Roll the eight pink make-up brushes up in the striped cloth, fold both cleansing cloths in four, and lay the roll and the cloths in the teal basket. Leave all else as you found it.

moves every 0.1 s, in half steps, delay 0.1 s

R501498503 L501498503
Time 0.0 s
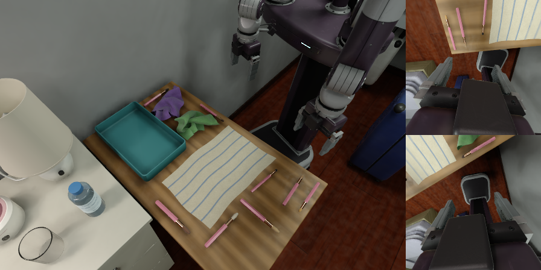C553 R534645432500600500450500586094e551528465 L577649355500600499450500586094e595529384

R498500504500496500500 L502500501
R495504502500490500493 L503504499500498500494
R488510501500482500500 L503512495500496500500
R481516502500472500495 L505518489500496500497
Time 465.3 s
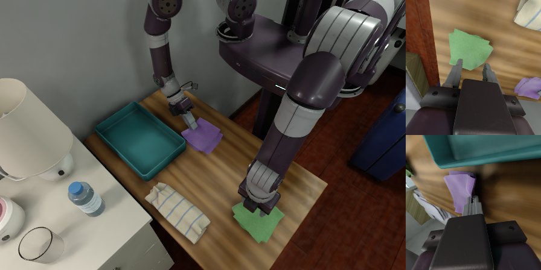C553 R487692403543581460441559555003e472577430 L535673314506600507424500565049e553555336

hold
hold
R502500501498500499500
hold
hold
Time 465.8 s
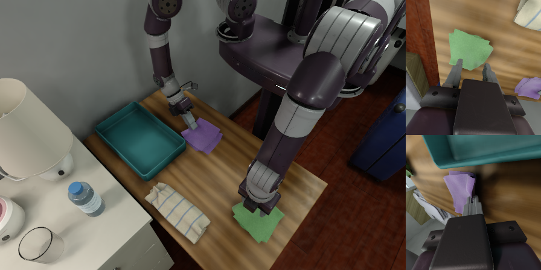C553 R487692403544581460441559555003e472578430 L535673314506600507424500565049e553555336

hold
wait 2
R502496501
hold
hold
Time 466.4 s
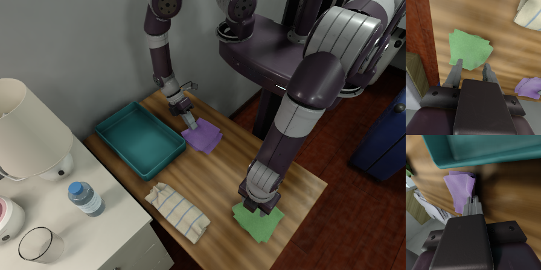C553 R487692403544581460441559555003e472577430 L535673314506600507424500565049e553555336

hold
R499490502501500503500
R496478504503500504500
R489462508504500504500
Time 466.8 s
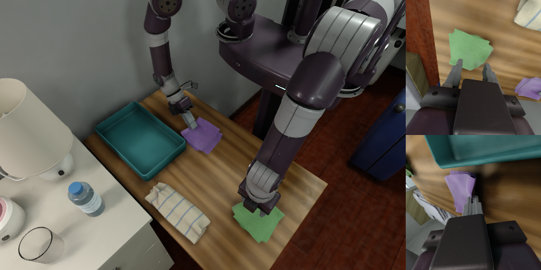C553 R486690403542582461440558555003e473575430 L535673314506600507424500565049e553555336

R483452512506500505500
R480446512510498507500
R480446512513498509500
R481446511514498512500
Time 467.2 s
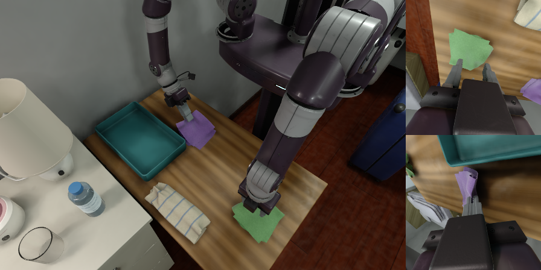C553 R482679406537587467437550559003e475562431 L535673314506600507424500565049e553555336

R479446510514500512500
R479446510514500512500
R477448511516498513500
R471450508516498513500
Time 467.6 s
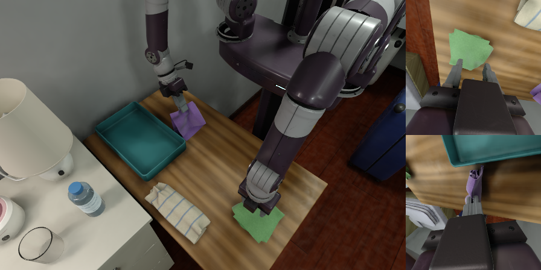C553 R477668408529593476432537564003e481548430 L535673314506600507424500565049e553555336

R464452504517498511500
R460456504516500513500
R456460503516500513500
R455460500518498513500
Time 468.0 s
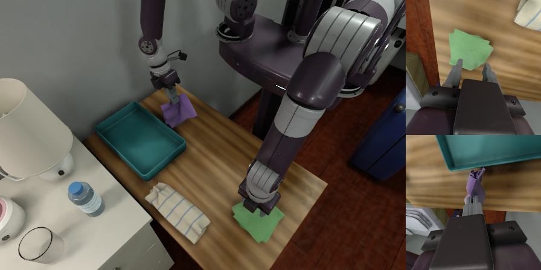C553 R469658409520597487429523567003e483539428 L535673314506600507424500565049e553555336

R455460500518498513500
R452466498515498514500
R447474498514498516500
R445484494512500515500
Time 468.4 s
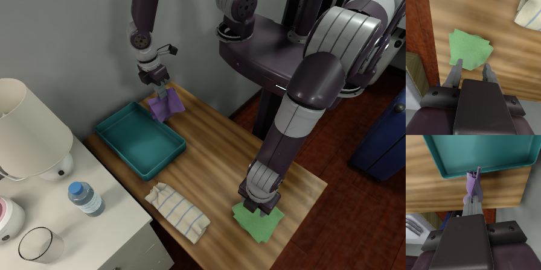C553 R458651408510599499427508568003e484535426 L535673314506600507424500565049e553555336

R442492491511500514500
R440498490511498514500
R441500488510498516500
R441498488510498516500
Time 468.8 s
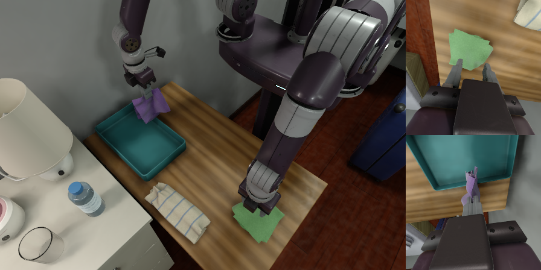C553 R445650406500600507426495567003e481538422 L535673314506600507424500565049e553555336

R441498488510500516500
R441500488510500516500
R443502489510498516500
R443508489510498516500
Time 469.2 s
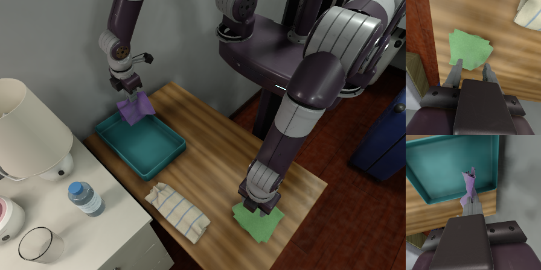C553 R432651403490598515427482566003e477542419 L535673314506600507424500565049e553555336

R444514487509500518500
R445518486511500519500
R449522486511498519500
R461532489511498519500
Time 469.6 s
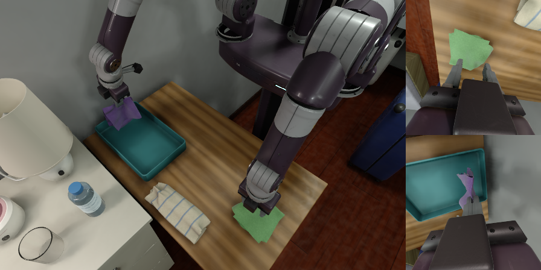C553 R419655400478595523430469564003e473550414 L535673314506600507424500565049e553554336

R474540494511498519500
R488536496510498516500
R499524497508500511500
R503512499
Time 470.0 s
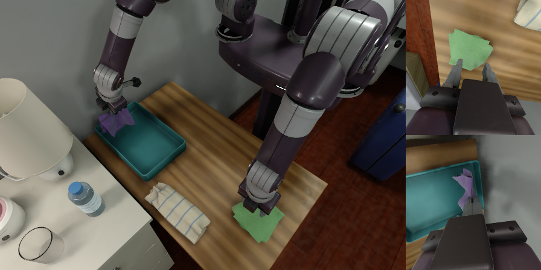C553 R415662399468590530434456561003e472559409 L535673314506600507424500565049e553554336

hold
R504500502
hold
hold
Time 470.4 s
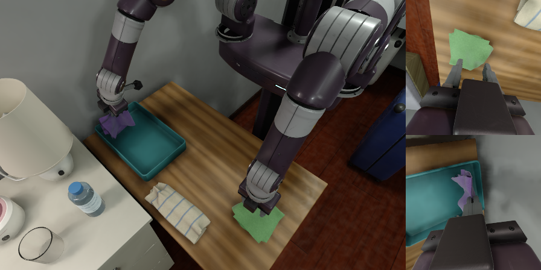C553 R416663399468590530434456561003e472559409 L535673314506600507424500565049e553554336

hold
hold
hold
hold
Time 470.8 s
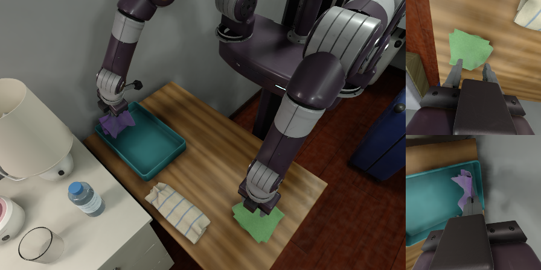C553 R416663399468590530434456561003e472559409 L535673314506600507424500565049e553554336

hold
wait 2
R502502501501500503500
R504510500503500504500
R506518496506500505500
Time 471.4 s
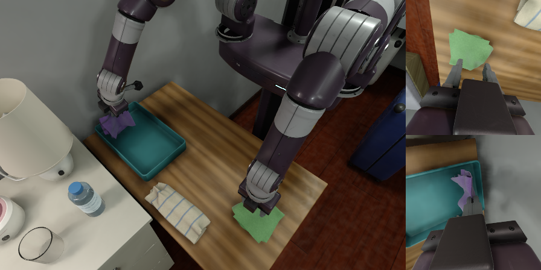C553 R416664399467589531434455561003e472561408 L535673314506600507424500565049e553554336

R506524496507500508500
R509526496507500508500
R513524491505498507500
R518518487504498506500
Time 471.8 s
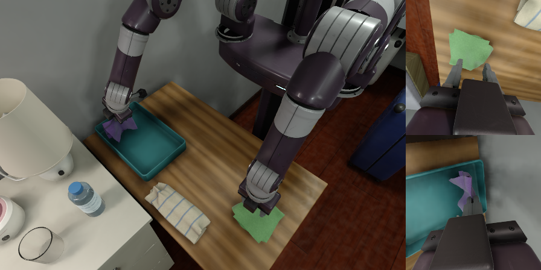C553 R418670397463586535437449558003e473567405 L535673314506600507424500565049e553554336

R522514484504500506500
R524510483
R523510480503500504500
R522510482
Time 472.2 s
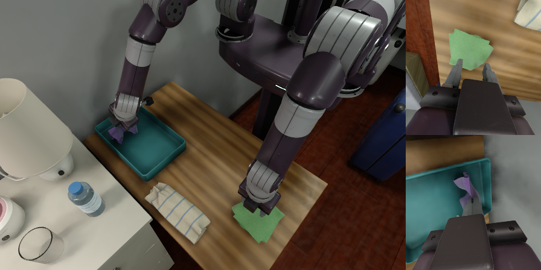C553 R422673393460584537438445557003e476570401 L535673314506600507424500565049e553554336

R522510482503500504500
R522510482503500504500
R525510481
R523510480502500501500
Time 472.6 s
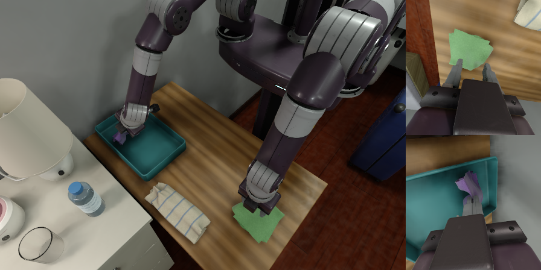C553 R427675389458582539440443556003e480572397 L535673314506600507424500565049e553554336

R522512482502500501500
R522514482501500503500
R522512482
R522512482
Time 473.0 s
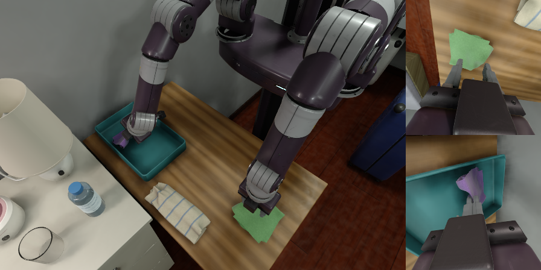C553 R432679384457581540440442555003e482576394 L535673314506600507424500565049e553554336

R522512482
R522512482
R522514482502500501500
R522514482
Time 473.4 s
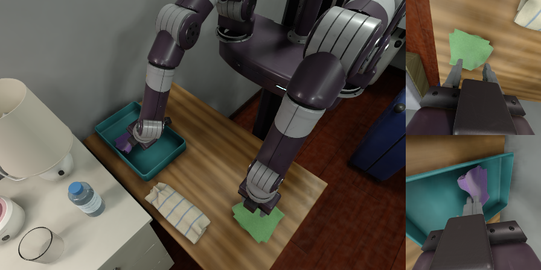C553 R436681380457581540441441555003e485579390 L535673314506600507424500565049e553554336

R522514482500500500500
R522514482496498498500
R522516482
R522516482498500499500
